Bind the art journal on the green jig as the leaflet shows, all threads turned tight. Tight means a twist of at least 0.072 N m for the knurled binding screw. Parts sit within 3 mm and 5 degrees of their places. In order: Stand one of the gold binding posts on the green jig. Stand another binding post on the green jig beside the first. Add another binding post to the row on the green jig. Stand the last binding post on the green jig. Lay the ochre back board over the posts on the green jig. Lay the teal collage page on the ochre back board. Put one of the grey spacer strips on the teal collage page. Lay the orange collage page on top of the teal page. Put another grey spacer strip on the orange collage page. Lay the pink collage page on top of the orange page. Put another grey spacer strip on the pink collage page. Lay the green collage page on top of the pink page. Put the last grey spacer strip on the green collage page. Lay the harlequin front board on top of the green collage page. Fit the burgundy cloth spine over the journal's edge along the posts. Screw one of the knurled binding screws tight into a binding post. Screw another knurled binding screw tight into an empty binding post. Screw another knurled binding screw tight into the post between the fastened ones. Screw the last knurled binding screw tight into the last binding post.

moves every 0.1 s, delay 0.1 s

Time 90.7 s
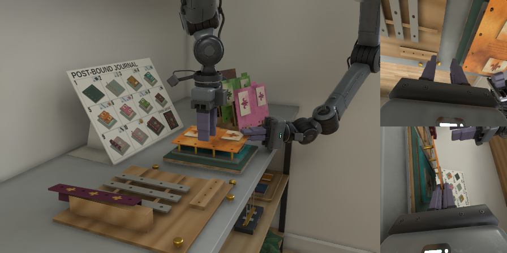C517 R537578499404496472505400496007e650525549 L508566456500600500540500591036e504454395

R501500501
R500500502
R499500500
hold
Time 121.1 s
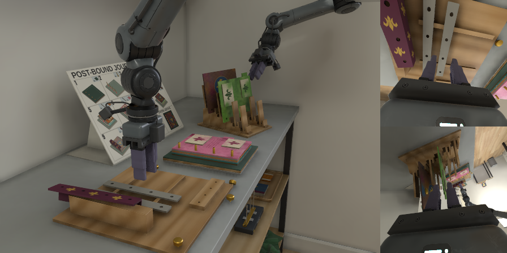C517 R561550597458563435572479434019e650475607 L472580430500600500541500591036e507460388

R496499496 L497508501
R492497493 L493516503500499500500
R490496492501499500500 L492519504
R491497492 L493519503
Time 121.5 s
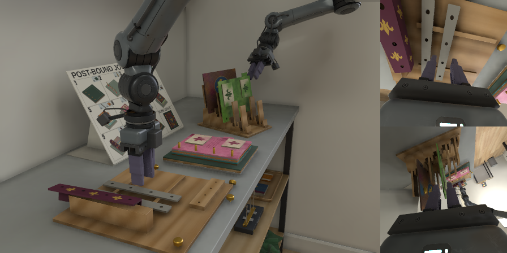C517 R559550595458563435572479434019e649476607 L470584431500600500540500592036e507462391

R492502491 L496516502
R493507490 L499512500500500500478
R494509490 L500506499
R495508491
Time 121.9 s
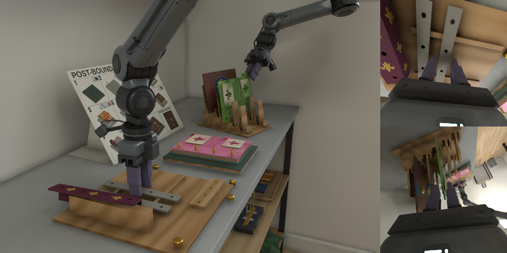C517 R555551591458563435572480434019e647478607 L469591431501600500540500592036e506467396

R495506494
R496505495
R498503497
hold
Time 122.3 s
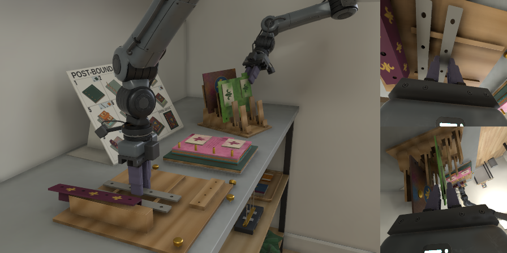C517 R553554588458563435572480434019e646480606 L469591431500600500540500592023e506468396

hold
R500500501500500500481
hold
hold
hold
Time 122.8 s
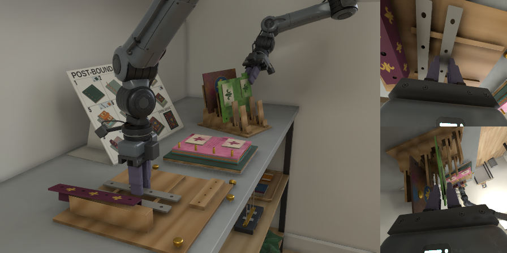C517 R553554588458563435572480434014e646480605 L469591431500600500540500592023e506468396

hold
R499500501500501500500
hold
hold
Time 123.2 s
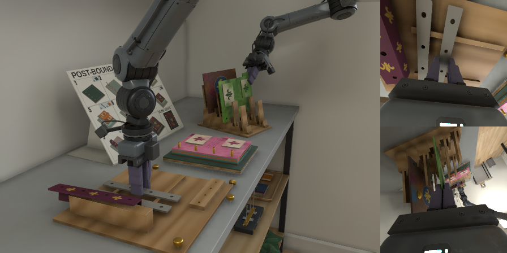C517 R554554587460563434573478435008e645481606 L469591431500600500540500592023e507468396

hold
hold
R497495502 L499497501
R496489503 L500494501
R494475506 L503489505
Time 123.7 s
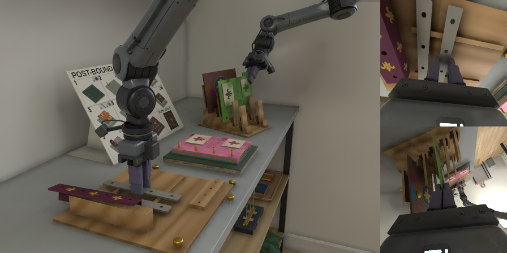C517 R554552587460563433573478435008e645480606 L469590431500600500540500592023e506467396

R492461508 L508485510
R490449510 L516485519
R489442511 L524485528
R489441511e502476508 L532487536
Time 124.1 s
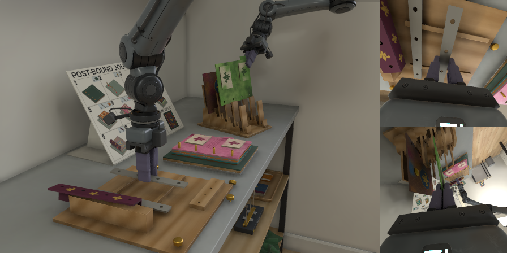C517 R551534590460563433573478435008e646475608 L474584438500600500540500592023e506464394

R489446510e502472508 L536489541
R494460505e500477506 L538490543
R497475503 L538490543
R498488501 L537491541
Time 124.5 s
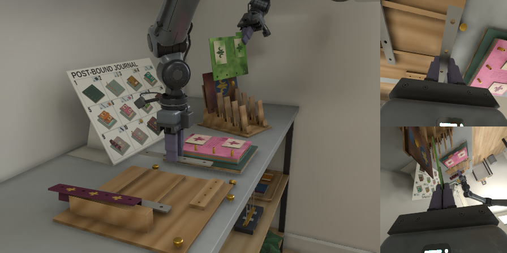C517 R547514594458563435572479434007e646464611 L490579456500600500540500592023e505463399

R500496501 L534494539e497503529
L528498532e498503527
L520502525
L512505515
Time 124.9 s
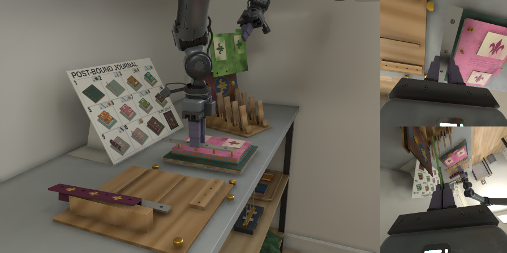C517 R547512594458563435572479434007e646463612 L504577472500600500540500592023e503464410

L505505508
L501503503
hold
hold
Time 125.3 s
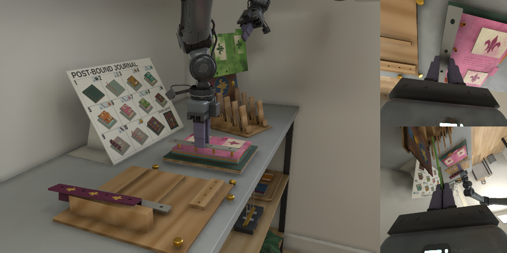C517 R547512594458563435572479434007e646463612 L506578475500600500540500592023e504467415

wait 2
L503501506
L505502512
L506503513
L504504510
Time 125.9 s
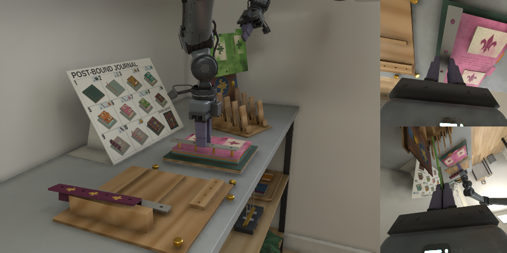C517 R547512594458563435572479434007e646463612 L507579479500600500540500592023e504468417

L502504506
L501503502
L500503500
L499503500
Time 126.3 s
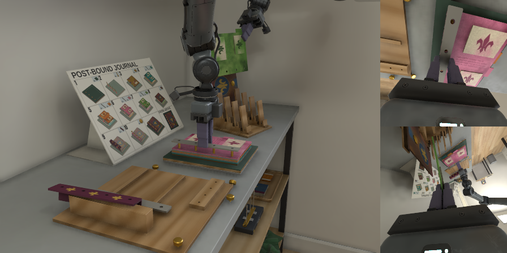C517 R547512594458563435572479434007e646463612 L508580481500600500540500592023e504469420

L500501500500499499500
L501500499
L501500499500500500500
L501500501
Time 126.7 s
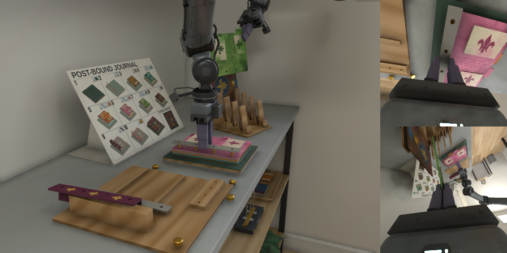C517 R547512594458563435572479434007e646463612 L508581480501600500539500592023e505470420

L500500501500501500500
L499500501
hold
L499501500500499500500
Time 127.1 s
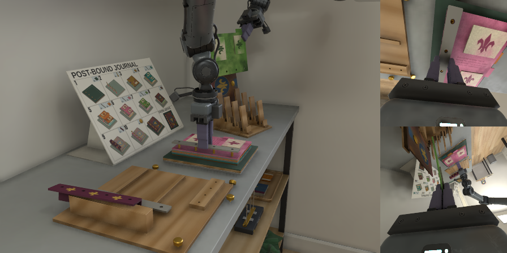C517 R547512594458563435572479434007e646463612 L508581481501600500540500592023e505470420

L499505500
L500509500
L501509500
L500507500
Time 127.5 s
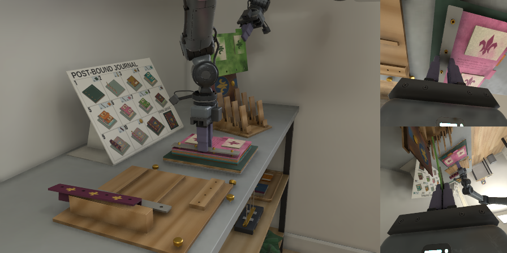C517 R547512594458563435572479434007e646463612 L508584481501600500540500592023e505471421

L500505500500500501500
hold
hold
hold
R500501492495502498500 L500501500500500499513
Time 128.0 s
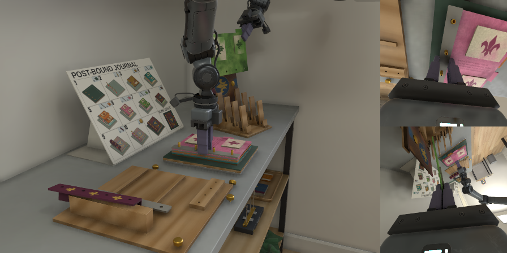C517 R547512594458563435572479434007e646463612 L508585481500600500540500592023e505472421

R499503482490504494500
R499506467482507487500
R498507455475510482500
R498509446471511478500
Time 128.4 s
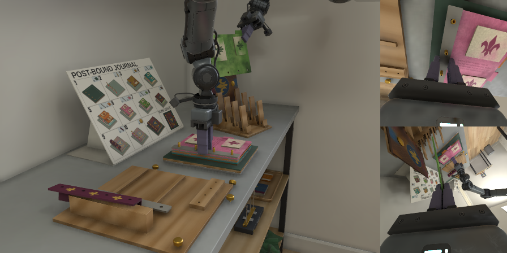C517 R547514586460557428564461434007e645466611 L508585481500600500540500592023e505472421

R498510442470511476500 L500500500
R494515443473512480500 L500497500
R490521446476514484500 L501493498
R487526449480516489500 L500486492
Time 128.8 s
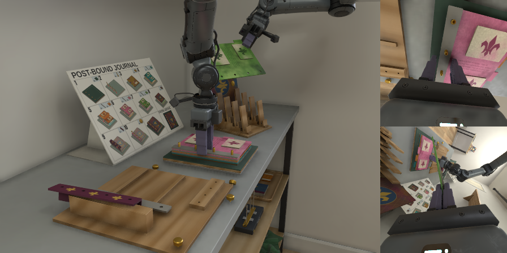C517 R545519561462536415533419451007e646480606 L508585481501600500540500592036e505472421

R484530451483518494500 L500480484
R482533452484519496500 L500476472
R483534452484519496500 L500474463e496477461
R483534452484519496500 L500475459500501501500
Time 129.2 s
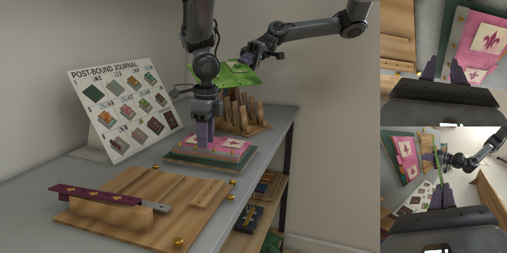C517 R539532539444518419511405471007e652500591 L508576474501600500540500592036e504466412

R485534454484519498500 L500479463
R492536458486520500500 L500486472
R501538462490522501500 L500491483
R511541469496524502500 L501496492
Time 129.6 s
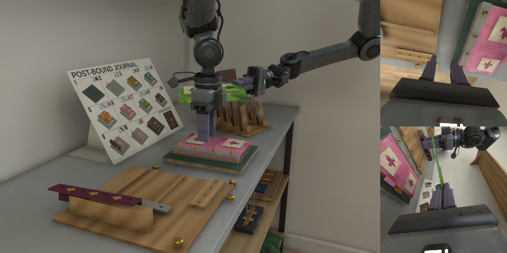C517 R533547518423502436502400493007e659517566 L508567458500600500540500591036e504458396

R518542475501524502500
R516539480502519502500
R510533484502513501500
R503523489502506500500
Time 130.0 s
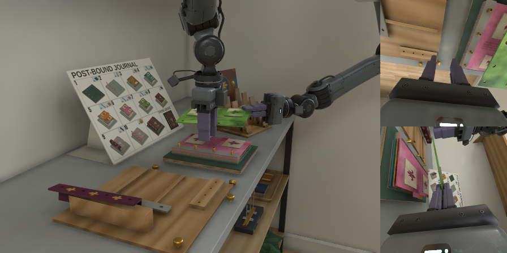C517 R539564507406498466504400496007e668522539 L509566456500600500541500591036e505458393

R499514493
R498507497
R499502499500500501500
hold
